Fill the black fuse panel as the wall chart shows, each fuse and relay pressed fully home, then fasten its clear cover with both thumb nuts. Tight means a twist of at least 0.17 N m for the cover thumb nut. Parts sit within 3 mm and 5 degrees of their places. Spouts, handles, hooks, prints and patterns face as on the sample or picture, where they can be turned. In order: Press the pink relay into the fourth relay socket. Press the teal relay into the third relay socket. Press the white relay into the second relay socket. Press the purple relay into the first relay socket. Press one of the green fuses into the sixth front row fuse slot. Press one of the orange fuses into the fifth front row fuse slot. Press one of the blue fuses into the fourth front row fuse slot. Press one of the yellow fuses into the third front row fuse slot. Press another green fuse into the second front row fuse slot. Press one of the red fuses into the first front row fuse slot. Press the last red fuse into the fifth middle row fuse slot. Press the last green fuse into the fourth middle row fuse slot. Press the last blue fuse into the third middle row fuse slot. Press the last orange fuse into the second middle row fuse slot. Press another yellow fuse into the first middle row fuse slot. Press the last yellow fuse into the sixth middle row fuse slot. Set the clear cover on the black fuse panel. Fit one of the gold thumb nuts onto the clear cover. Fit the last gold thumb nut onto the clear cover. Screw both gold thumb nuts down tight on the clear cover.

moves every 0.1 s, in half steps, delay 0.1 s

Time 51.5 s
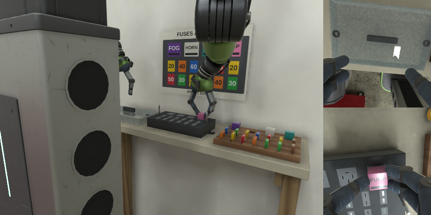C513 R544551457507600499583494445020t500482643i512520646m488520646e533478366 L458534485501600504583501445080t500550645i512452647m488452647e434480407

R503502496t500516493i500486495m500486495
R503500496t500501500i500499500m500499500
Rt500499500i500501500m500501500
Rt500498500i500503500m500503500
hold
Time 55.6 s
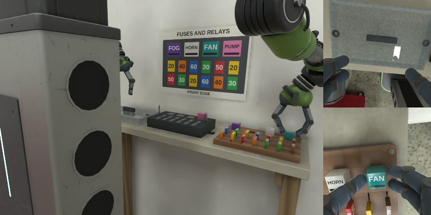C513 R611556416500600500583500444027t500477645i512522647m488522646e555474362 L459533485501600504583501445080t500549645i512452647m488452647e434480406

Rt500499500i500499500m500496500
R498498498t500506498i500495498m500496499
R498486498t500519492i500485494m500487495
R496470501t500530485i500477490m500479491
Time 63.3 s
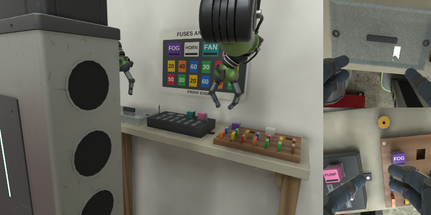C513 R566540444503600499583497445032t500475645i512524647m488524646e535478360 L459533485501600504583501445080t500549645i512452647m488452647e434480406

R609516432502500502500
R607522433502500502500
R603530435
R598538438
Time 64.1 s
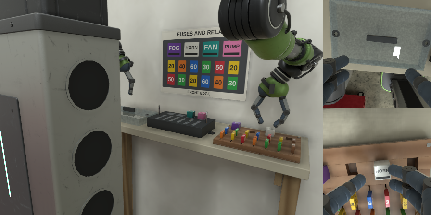C513 R597550425499600501583501445032t500475645i512524647m488524646e546477361 L459533485501600504583501445080t500550645i512452647m488452647e434480406

R503524494
hold
hold
hold
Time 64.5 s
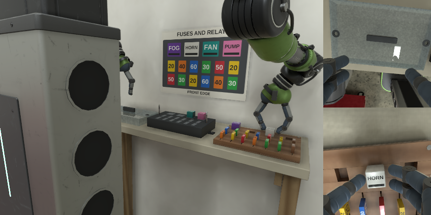C513 R599556424500600500583500445032t500475645i512524647m488524646e548476362 L459533485501600504583501445080t500550645i512452647m488452647e434480406

hold
hold
R498498500
R498498502
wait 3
R498500500t500504500i500496500m500496500
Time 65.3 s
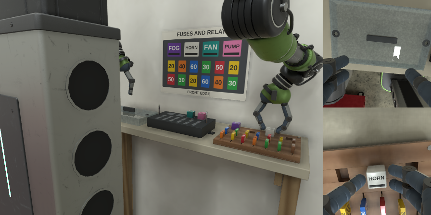C513 R599556424500600500583500445032t500475645i512524647m488524646e548476362 L459533485501600504583501445080t500550645i512452647m488452647e434480406

R496502499i500495500
Rt500504500i500495500m500496500
Rt500504500i500495500m500496500
Rt500499500i500500499m500499500
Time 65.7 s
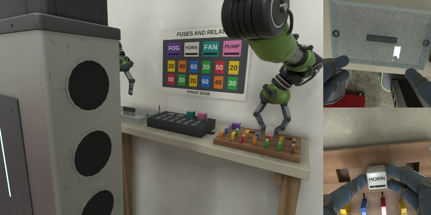C513 R598556424500600500583500445025t500479646i512520647m488521646e548476362 L459533485501600504583501445080t500550645i512452647m488452647e434480406

R498496498t500512496i500490497m500491498
R498486498t500524489i500481492m500482493
R496472499t500531483i500475489m500476489
R484452507t500529485m500477490
R469440517i500475489m500476490
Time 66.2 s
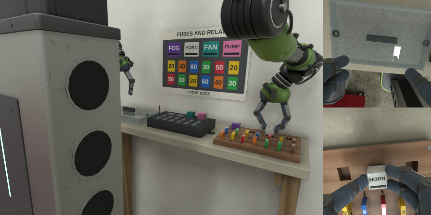C513 R598554424500600500583500445021t500481644i512519646m488519646e548476361 L459533485501600504583501445080t500549645i512452647m488452647e434480406

R442434532i500474489m500475489
R421438547
R401446558498500500500
R393456565498500498500
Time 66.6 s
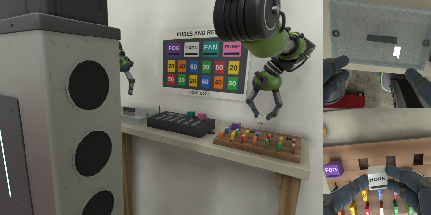C513 R590544429500600500583500445020t500482644i512519646m488519646e543477360 L459533485501600504583501445080t500550645i512452647m488452647e434480406

R389466566498500498500
R387472567498500498500
R387478567498500498500
R387482567
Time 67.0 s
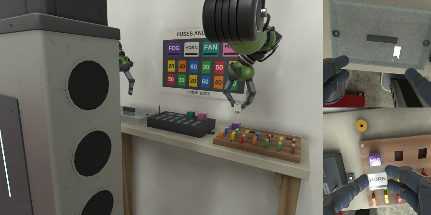C513 R572537441502600499583497445020t500482644i512519646m488519646e537478360 L459534485501600504583501445080t500550645i512452647m488452647e434480406

R387488567500500498500
R387492567500500498500
R384500569498500498500
R386506569
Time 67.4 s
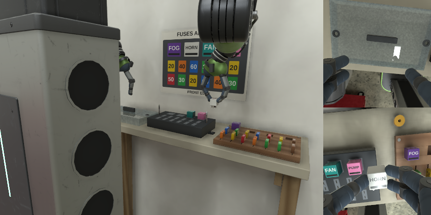C513 R552535453504600497583495445020t500482644i512519646m488519646e534478363 L459533485501600504583501445080t500550645i512452647m488452647e434480406

R387516565
R394526563500500500500
R412540552
R434548539
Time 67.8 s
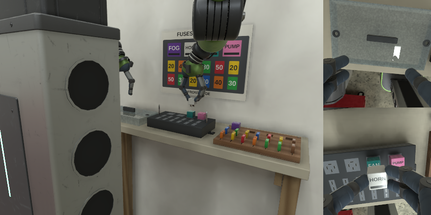C513 R533538465505600496583494445020t500482644i512519646m488519646e531476372 L459534485501600504583501445080t500550645i512452647m488452647e434480406

R462548522
R482540509
R494524499
hold
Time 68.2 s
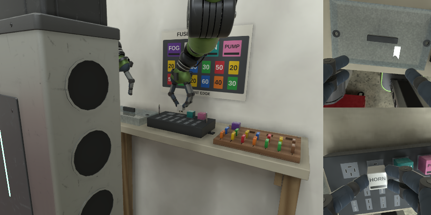C513 R524546470505600496583493445020t500482644i512519646m488519646e529474377 L458534485501600504583501445080t500550645i512452647m488452647e434480406

hold
hold
hold
Ri500473488m500474488
hold
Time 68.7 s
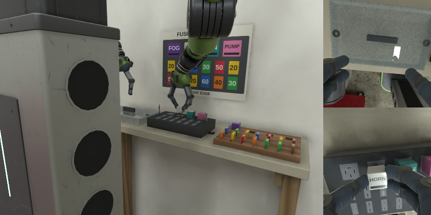C513 R524547470505600496583494445020t500482644i512519646m488519646e529474377 L458534485501600504583501445080t500549645i512452647m488452647e434480406

R503500496
hold
hold
R500498498
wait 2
R500500498502500498500
hold
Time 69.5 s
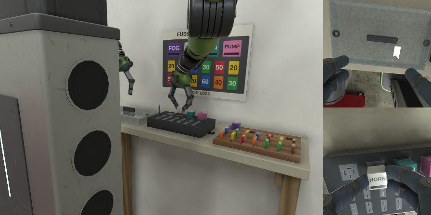C513 R524547470505600496583494445020t500482644i512519646m488519646e529474377 L458534485501600504583501445080t500549645i512452647m488452647e434480406

R500504498
R500506498
R500512498502500500500
R500514498
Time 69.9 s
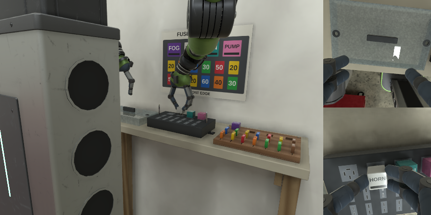C513 R524548470506600497583494445020t500482644i512519646m488519646e529474377 L458534485501600504583501445080t500549645i512452647m488452647e434480406

R500512498
R501510496
hold
hold
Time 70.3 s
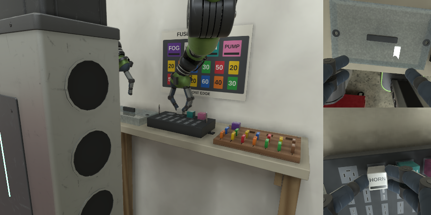C513 R524549470506600498583494444020t500482644i512519646m488519646e529474377 L458533485501600504583501445080t500550645i512452647m488452647e434480406

R501516496
R501524496
R501530496i500472488m500473488
R501532496t500530484i500473488m500475489
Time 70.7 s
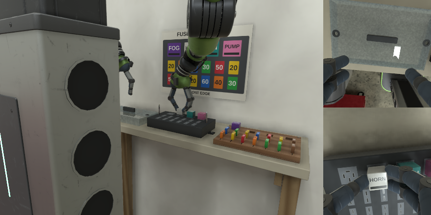C513 R524550470505600498583494444020t500482644i512519646m488519646e529474378 L458533485501600504583501445080t500550645i512452647m488452647e434480406

R501532494
hold
R501518492
R503502494
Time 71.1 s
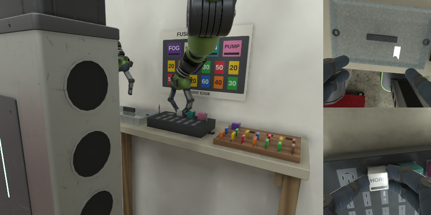C513 R524551470506600498583494444020t500483643i512520646m488520645e529474379 L458533484501600504583501445080t500549645i512452647m488452647e434480406

R503500494
hold
hold
hold
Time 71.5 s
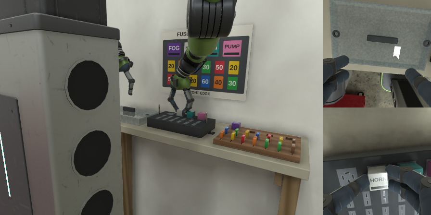C513 R524551470506600498583494445020t500483643i512520646m488520645e529474378 L458534485501600504583501445080t500550645i512452647m488452647e434480407

hold
R501502496
R501500496t500515494i500486496m500486496
Rt500499500i500499500m500499500
R501498496t500499500i500501500m500501500
Rt500499500i500502500m500502500
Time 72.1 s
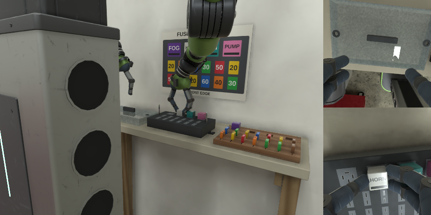C513 R524551470506600498583494444024t500480643i512521647m488521646e529474378 L459534485501600504583501445080t500550645i512452647m488452647e434480406

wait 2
R503492496
R503478496
R516464489m500499499
R537452476t500502499m500499500
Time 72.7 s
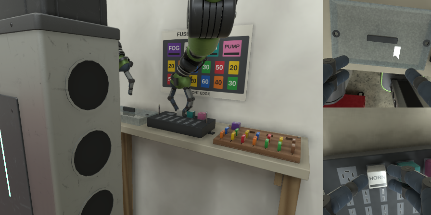C513 R524549470505600498583494445026t500479644i512522647m488523646e529474377 L458534485501600504583501445080t500550645i512452647m488452647e434480406

R564454458t500500499i500501500
R589464444502500502500t500497501m500501501
R605478433501500504500t500496502i500502500m500502501
R614490429501500504500t500496502
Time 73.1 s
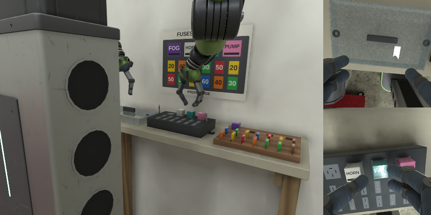C513 R535542463505600499583495445027t500479644i512523647m488522646e531476371 L458534485501600504583501445080t500549645i512452647m488452647e434480406

R616500427501500504500t500497501
R616512429501500504500t500498501
R614522429
R609532432500500502500
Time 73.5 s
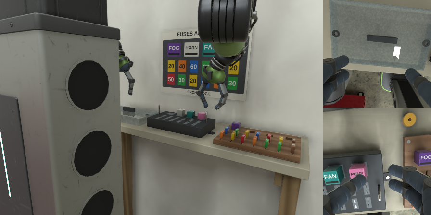C513 R555542451501600500583499445032t500475645i512524647m488524646e534478363 L459533485501600504583501445080t500549645i512452647m488452647e434480406

R598542438500500502500
R580550451
R555552465
R528548481
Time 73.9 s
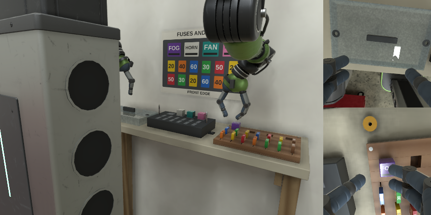C513 R572550442500600500583500445032t500475646i512524647m488524646e538478361 L459533485501600504583501445080t500550645i512452647m488452647e434480406

R510534492
R501518496
hold
hold
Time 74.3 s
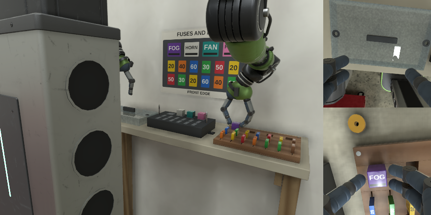C513 R574556440500600500583500445032t500475646i512524647m488524646e540477362 L459533485501600504583501445080t500549645i512452647m488452647e434480406

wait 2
R500500500t500505500i500495500m500495500
hold
Rt500505500i500495500
R500500498t500501500i500495500m500499500
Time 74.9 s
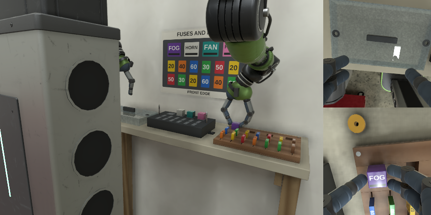C513 R574556440500600500583500445026t500478646i512521647m488521647e540477363 L459533485501600504583501445080t500550645i512452647m488452647e434480406

Rt500507498i500495499m500495499
R500498498t500519492i500486495m500486495
R498488498t500529485i500479491m500478491
R496474499i500478491m500478491
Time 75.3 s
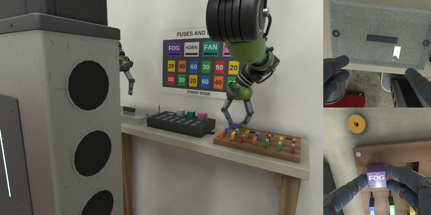C513 R574556440500600500583500445022t500480645i512519647m488519647e540477363 L459533485501600504583501445080t500549645i512452647m488452647e434480406

R487456504t500526488
R474442512i500477490m500477490
R450436528
R428436542
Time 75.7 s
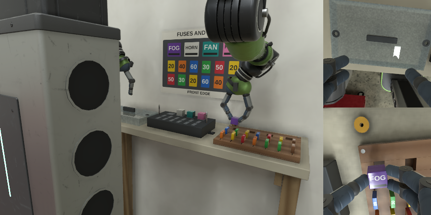C513 R572550441500600500583500444021t500482644i512520647m488520646e538478361 L459533485501600504583501445080t500550645i512452647m488452647e434480406

R409444553498500498500
R398454559
R394464563498500498500
R394472563498500498500
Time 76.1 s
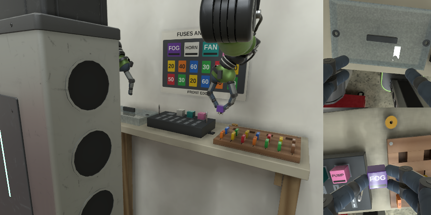C513 R559540449502600499583498445021t500482644i512519647m488519646e535478362 L459533485501600504583501445080t500550645i512452647m488452647e434480406

R392480562498500498500
R392486562498500498500
R391494564
R391502564498500498500
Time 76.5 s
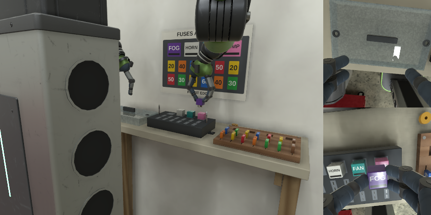C513 R540536461504600497583496444021t500482644i512519647m488519646e532477368 L459534485501600504583501445080t500549645i512452647m488452647e434480406

R394512563
R401522558500500498500
R419536547
R439546534
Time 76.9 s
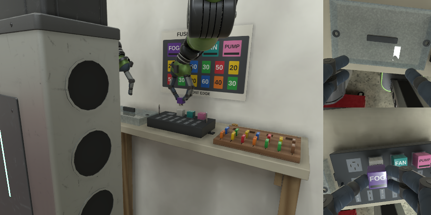C513 R522538472505600496583494445021t500482644i512519647m488519646e529474378 L458534485501600504583501445080t500549645i512452647m488452647e434480406

R467546516
R485538505
hold
R500508498
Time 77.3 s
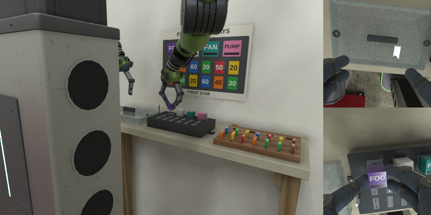C513 R514546477505600496583493445021t500482644i512519647m488519646e526471384 L458534485501600504583501445080t500550645i512452647m488452647e434480406

hold
hold
hold
R501500496502500498500
R499502496505498497500t500524489
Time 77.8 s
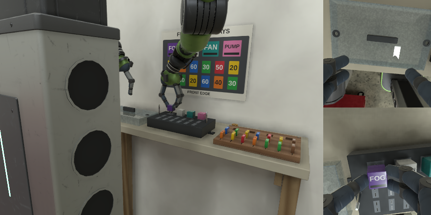C513 R514547477505600497583494445021t500482644i512519647m488519646e526471384 L458534485501600504583501445080t500550645i512452647m488452647e434480406

R499504496
R498506498
R500512498
R500516498
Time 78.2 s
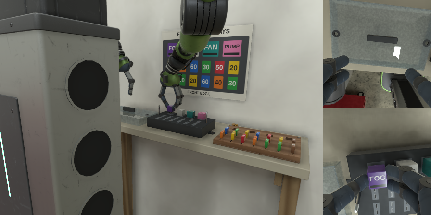C513 R514548477507600499583494445021t500481644i512519647m488519646e526472383 L458534485501600504583501445080t500550645i512452647m488452647e434480406

hold
Rt500525488i500476489m500476490
hold
hold
R501516496
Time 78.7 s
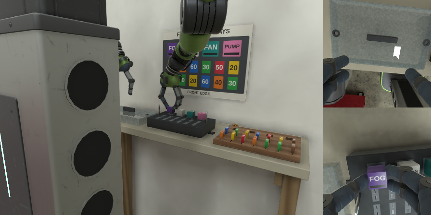C513 R514549477507600499583494445020t500482644i512519646m488519646e526471384 L458533485501600504583501445080t500550645i512452647m488452647e434480406

R501524496t500526488i500475489m500475490
R501530496
R501532496t500528485i500476490m500476490
R501532494
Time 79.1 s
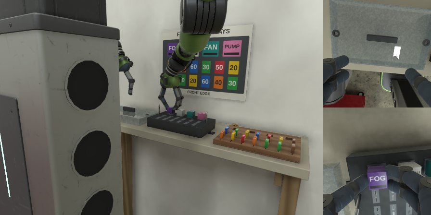C513 R514550477507600499583494445020t500482644i512519646m488519646e526471385 L458533485501600504583501445080t500550645i512452647m488452647e434480406

hold
R503512496t500529485i500473489m500473490
R503502496
R503500496
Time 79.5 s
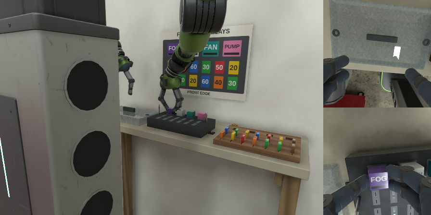C513 R514551477507600499583494445020t500483643i512521646m488521646e526471385 L458533484501600504583501445080t500549645i512452647m488452647e434480407

Rm500473489
hold
hold
hold
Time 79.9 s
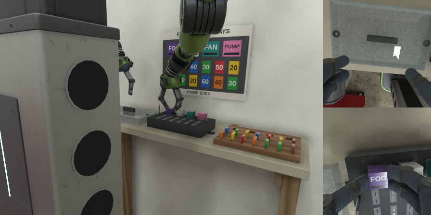C513 R514551477507600498583493445020t500483643i512520646m488520646e526471384 L458534485501600504583501445080t500549645i512452647m488452647e434480407

hold
R503500496t500516494i500486496m500486496
Rt500500499i500499500m500499500
Rt500499500i500501500m500501500
Rt500498500i500503500m500503500
R500500498i500502500m500502500
R501496496
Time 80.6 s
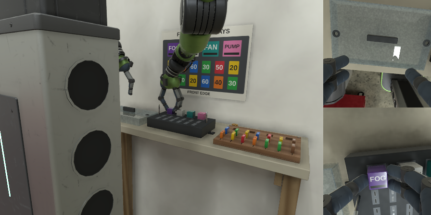C513 R514551477507600499583494445025t500480644i512522647m488522646e526471384 L458534485501600504583501445080t500550645i512452647m488452647e434480406

R503484496i500501500
R508470491
R525456476t500501499
R544450455
